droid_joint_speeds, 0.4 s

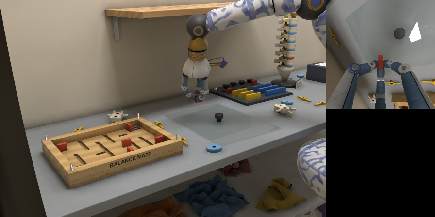R joints -45 29 4 79 -20 71 -71, 471 337 91, 25 -15 -96, -54 80 -27, 6, tips 0 -12 146, 10 6 146, -8 5 146. Torso joints 374. Base. Camera -454 1042 433, 81 -50 -32, -53 -85 -3

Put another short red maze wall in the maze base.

[-0.23, 0.39, 0.05, -0.61, -0.16, 0.47, -0.73, 1.00, 0.000, 0.000, 0.000, 0.000, 0.000, 0.000, 0.000, 0.000, 0.000, 0.002, 0.000, 0.000, 0.000]
